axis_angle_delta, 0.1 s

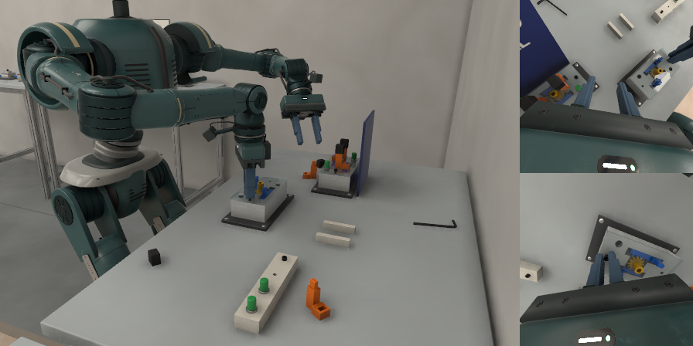R 427 -48 73, 1 0 -100, -66 75 -1, 10. L 466 187 143, 45 -46 -77, -72 -70 0, 40. Base. Camera 869 -778 438, -46 81 -35, 87 50 1

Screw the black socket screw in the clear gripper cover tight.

right position: 0.0 0.0 0.0; rotation: 0.00 0.00 -1.00 24.7; gripper: 0.0
left position: 0.0 0.0 0.0
base: 0.0 0.0 0.0
